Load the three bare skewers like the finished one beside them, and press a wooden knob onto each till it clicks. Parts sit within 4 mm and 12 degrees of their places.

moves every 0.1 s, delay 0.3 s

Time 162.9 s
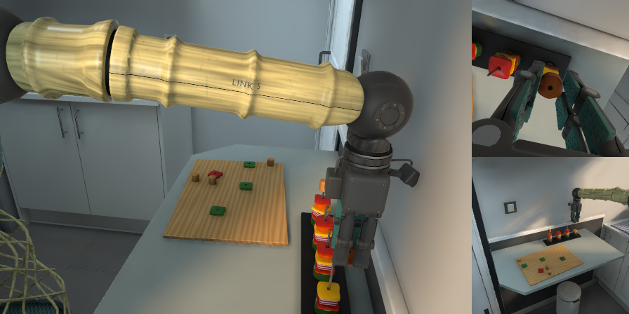C525 R546595362500600501485501401027e427523362

R495499501
R492500502
R489500503
R489500503
R492502501
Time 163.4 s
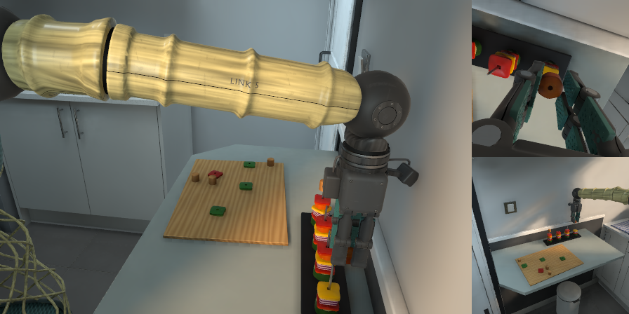C525 R545596363500600500485500401027e426522361

R495504501
R498506502
R500507501
R500510501
R499513501
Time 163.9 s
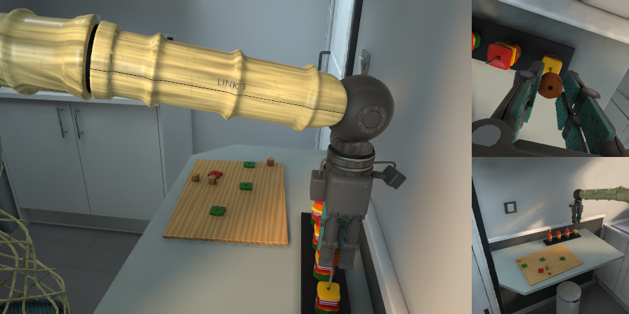C525 R541597363500600500485500401027e423520356

R499521501
R499527500e504514498
R500524500e503513498
R499517500e502509498
R499508501
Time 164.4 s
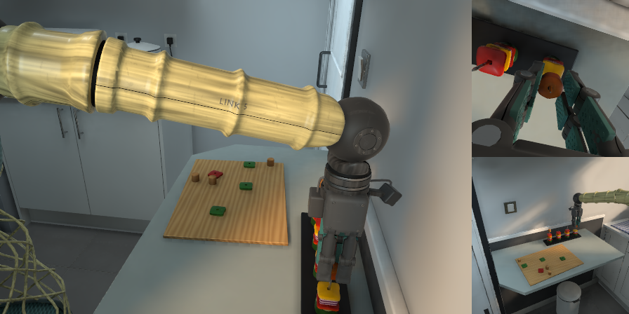C525 R541606363500600500485500401027e424522356

hold
hold
hold
R499499500500500500512
hold
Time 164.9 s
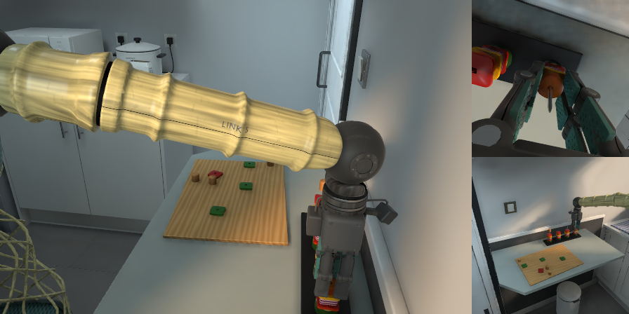C525 R541613363500600500485500401027e424527356

hold
hold
hold
hold
R500493501
R500484501
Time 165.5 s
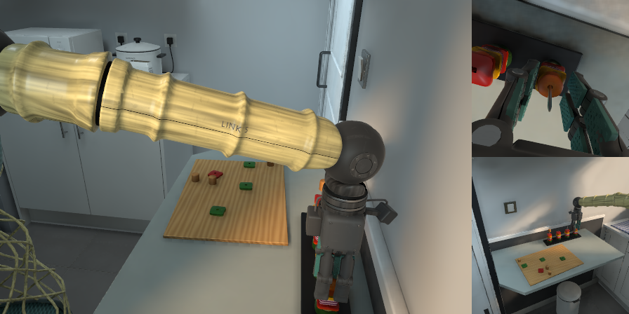C525 R541613363500600500485500401039e424526355

R499469503
R497458505500500500507
R493458514500498500500
R489465524500495500500e491479497
R485477535499491500500e490482495
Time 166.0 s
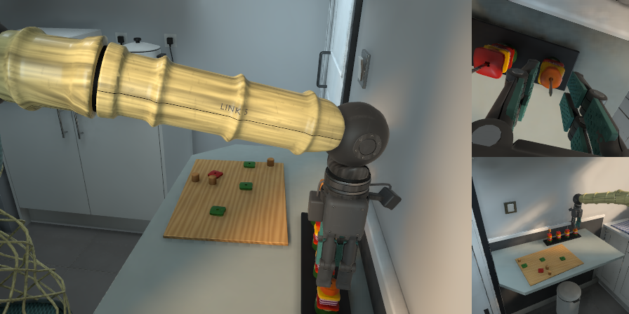C525 R541604364500600500485500401039e423523356

R481488543500488500500e491484496
R479497549500487501500e493488498
R478504550500486501500
R478509550500485500500
R478512549501486500500
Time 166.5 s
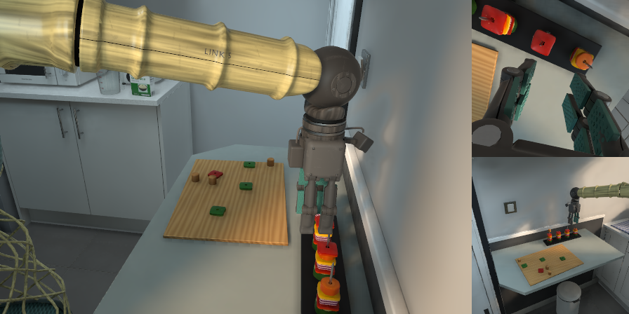C525 R533591380501600500500500400046e418512354

R479512548501486501500e501498504
R479514549501486501500e504500506
R479515549500486500500e505498509
R479514548500486500500e506498511
R479514548501486500500e508500512
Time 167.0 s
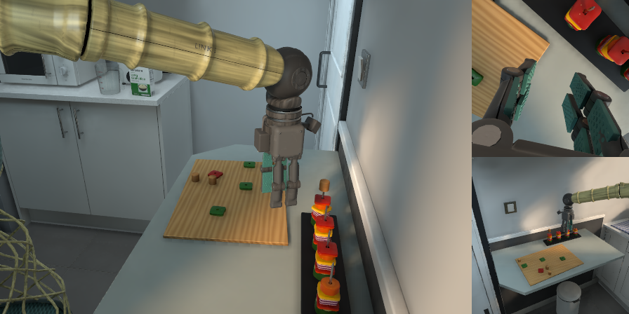C525 R523595405500600500525500403046e417508355

R479515547501486500500e509501514
R479515547500486501500e510502516
R479515548500486501500
R479514549501485500500
R479513548501485500500e511501521
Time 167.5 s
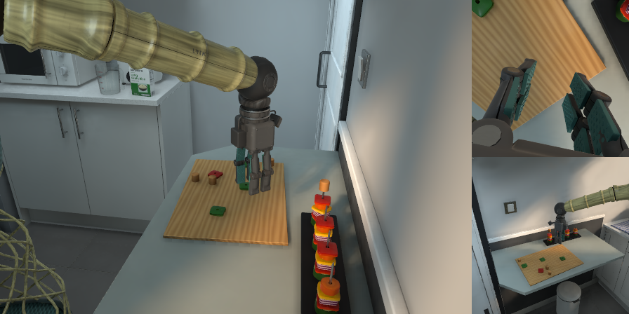C525 R510605433500600500552499415046e421507362

R479512548500486500500e512503522
R479513547500487500500e512502524
R478513548501486500500e512502527
R479511549501486500500e512503529
R480509545500488500500e511503528
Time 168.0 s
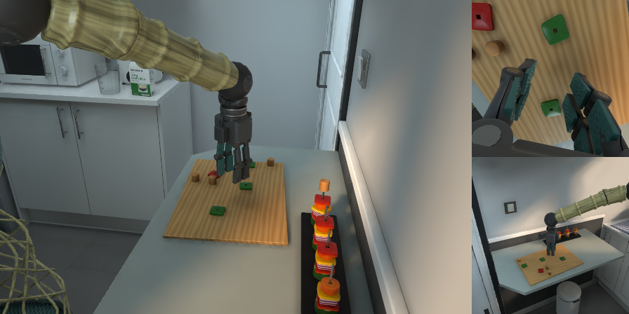C525 R500612457500600499572500430046e427507374

R482508540500491500500e509502526
R487506530501495500500
R491504519
R496501508
hold
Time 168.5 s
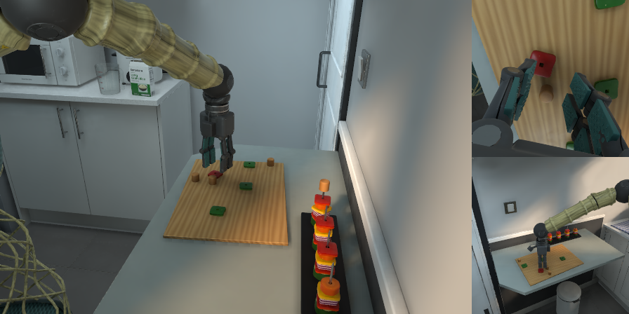C525 R488618484500600499586500449046e433508389

hold
hold
hold
R500503500500499500500
R500508499500498500500
R500513499
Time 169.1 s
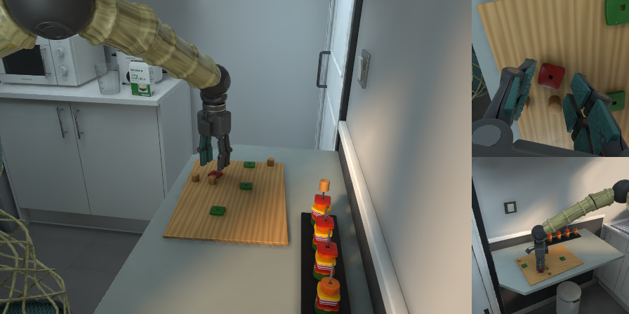C525 R486619487500600500587500450046e434508393

R500515500
R500513501
R499509501e503507500
R499504500
hold
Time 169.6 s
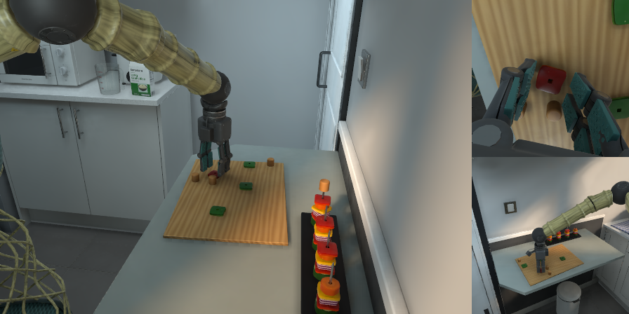C525 R486624487500600500587500452046e435510394

R500500500
R500500501500500500485
hold
hold
hold
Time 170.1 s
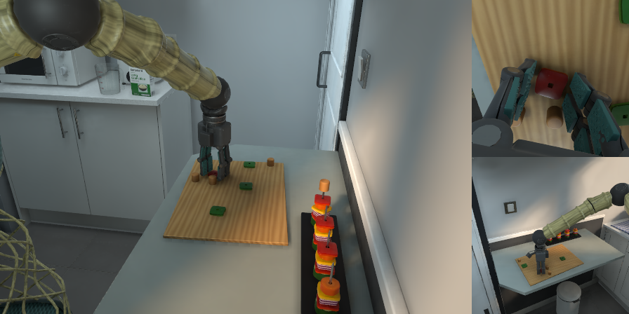C525 R486627487500600500587500451046e436512394

hold
hold
R500492500
R500484499
R502474494500501500500
R505470487500503500500e491488486
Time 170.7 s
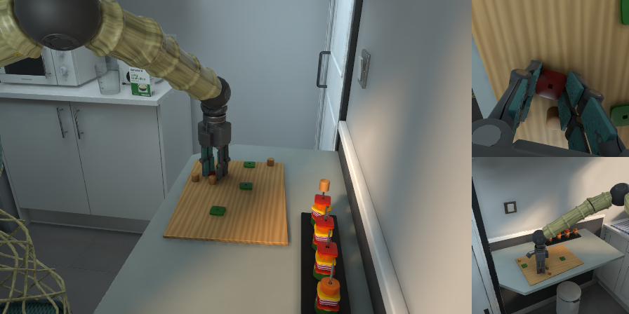C525 R486627487500600500587500451033e436512394

R513469474500507500500e489490478
R519474461500511500500e488492473
R522479454500513500500e488494471
R522483453499514501500e488497473
R523486452499515500500e489499475
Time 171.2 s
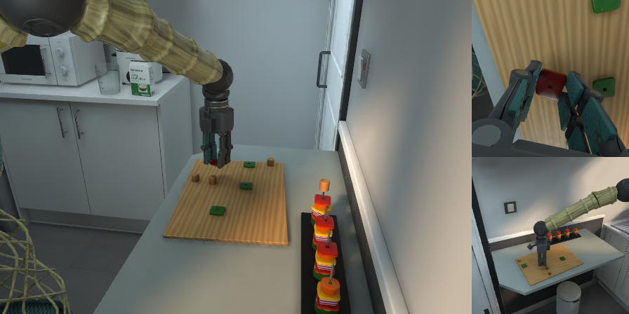C525 R489613480500600500585500447033e432506387

R524488452500515500500e489500476
R524489451500515500500e490501477
R524490450499515500500e491502480
R523492450499514500500e492503482
R523493452499514500500e492503484
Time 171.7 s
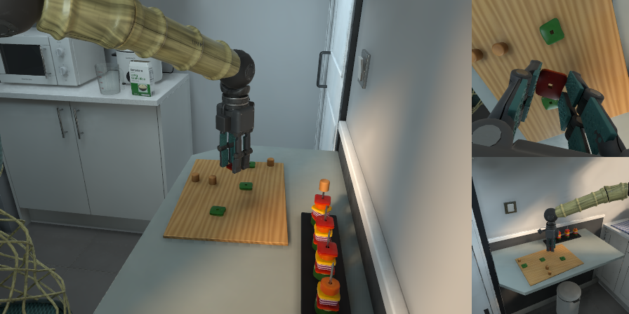C525 R502604455500600501567501426033e425505372

R523493452499515500500e494504486
R524494451500515499500e495505487
R524494451500514499500e496506489
R523495451499514500500e498507492
R523495451499515500500e500508494
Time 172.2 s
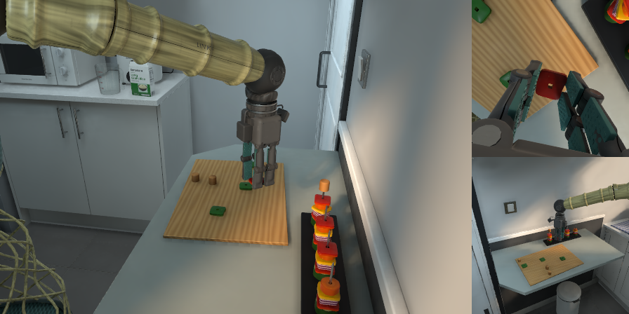C525 R515600427499600500544500410033e421507362

R524496451499515500500e500509495
R524496451499514500500e503509499
R524496451499514499500e504510500
R524497451499515499500e506512502
R523497452500514499500e509514504
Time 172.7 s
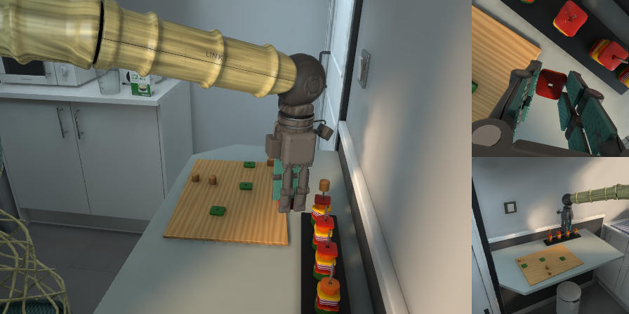C525 R527597402499600501520501402033e420511357

R523498454500512500500e511516509
R520499459499510500500e512517511
R515499469499506499500
R509499482499502499500
R504499493
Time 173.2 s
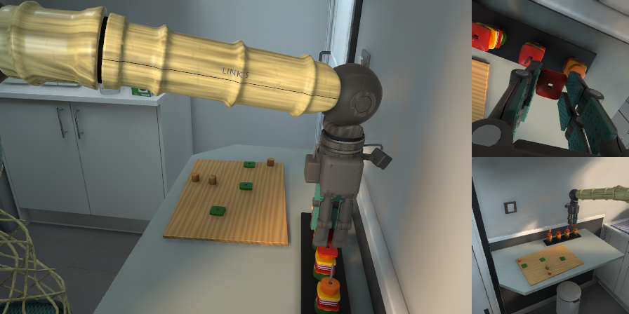C525 R542596372499600501491501400033e424519359

hold
hold
hold
R495499501
R490499502
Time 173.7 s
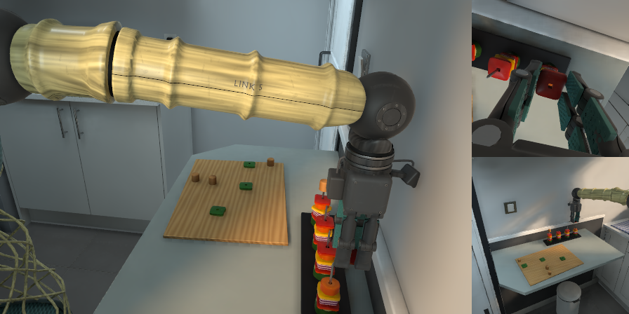C525 R547596362500600500486500401033e427523362

R487499502
R487501502
R491503502
R495504502
R498505502
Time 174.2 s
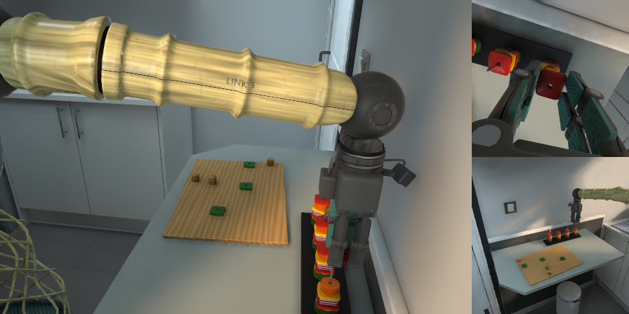C525 R544596363500600500486500401033e424521358

R499507501
R499510500
R500513500
R500517501
R499519501
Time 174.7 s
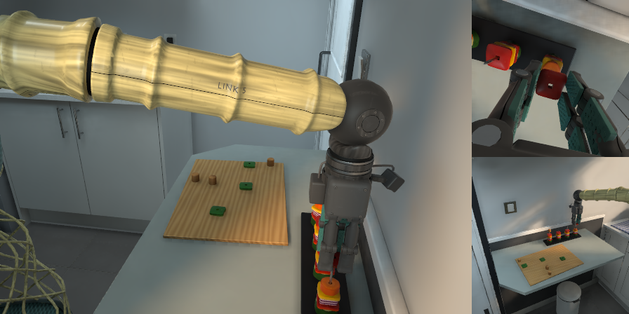C525 R541599363500600500486500401033e423520356

R499516501
R499511501e502508498
R499505501
hold
hold
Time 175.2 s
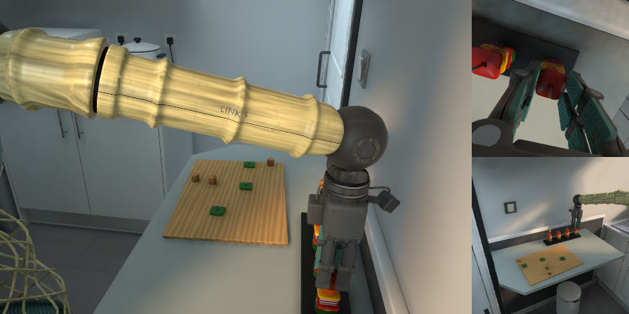C525 R541608363500600500486500401033e424524356

hold
hold
R500499501500501500512
hold
hold
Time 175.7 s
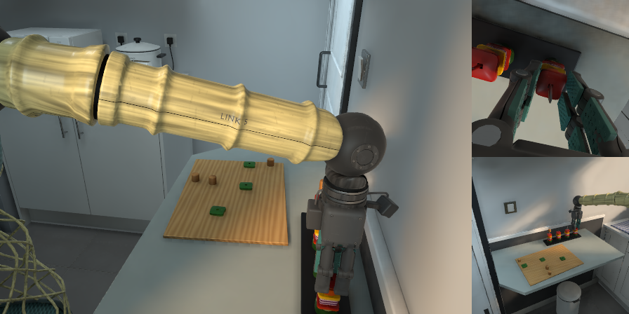C525 R541610363500600500486500401033e424525355

hold
hold
hold
R499492500
R499483501500500500486
R499469505
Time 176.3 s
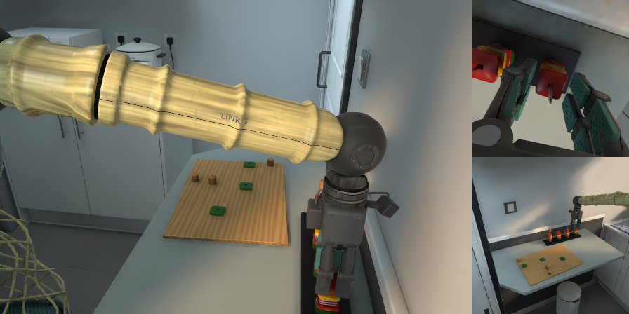C525 R541610363500600500485500401045e424525356

R499459511
R498458523e496480505
R496464536e497481507
R495475547e500482511
R495485553e503484515
